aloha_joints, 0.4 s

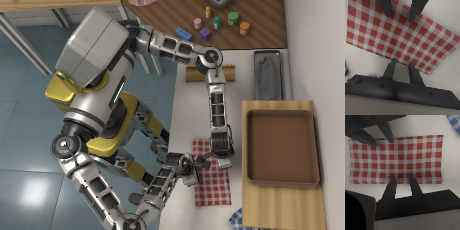R joints 81 35 -117 117 51 -58 64, 372 -88 41, 24 14 -96, 53 -85 1, 32. L joints 73 8 -99 76 75 -75 -78, 446 -8 41, 0 0 -100, -53 85 0, 34. Torso joints 444. Base. Camera 592 -376 1222, -30 38 -88, 92 34 -17
[1.271, 0.146, -1.721, 1.319, 1.317, -1.317, -1.356, 0.31, 1.405, 0.605, -2.039, 2.040, 0.884, -1.015, 1.124, 0.29, 0.444, 0.000, 0.000, 0.000]

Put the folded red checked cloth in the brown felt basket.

[1.264, 0.068, -1.728, 1.210, 1.323, -1.304, -1.575, 0.31, 1.312, 0.538, -1.990, 2.063, 0.763, -1.148, 1.416, 0.29, 0.444, 0.000, 0.000, 0.000]
